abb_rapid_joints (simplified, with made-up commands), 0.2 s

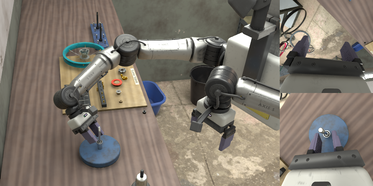R joints 97 34 -111 54 -32 85 -100, 637 -243 925, -25 64 -73, 93 36 0, 32. L joints 122 32 -98 94 118 -98 62, 500 136 1140, 0 0 -100, 0 -100 0, 94. Torso joints 221. Base. Camera 1157 561 1830, -54 -60 -60, -77 64 5
T_ROB_R: MoveAbsJ [96.6,34.2,-111.5,54.2,-31.7,84.5,-100.2], v10, fine, tool0;
T_ROB_R: g_MoveTo 32.4;
T_ROB_L: MoveAbsJ [122.5,31.9,-98.0,93.8,118.1,-97.6,61.9], v10, fine, tool0;
T_ROB_L: g_MoveTo 94.0;
Set_torso [221.5];
Set_base [0.0,0.0,0.0];

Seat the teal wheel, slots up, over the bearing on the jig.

T_ROB_R: MoveAbsJ [97.5,34.0,-113.1,47.3,-30.6,89.8,-103.8], v200, fine, tool0;
T_ROB_R: g_MoveTo 68.4;
T_ROB_L: MoveAbsJ [122.5,31.9,-98.0,93.9,118.1,-97.5,62.0], v10, fine, tool0;
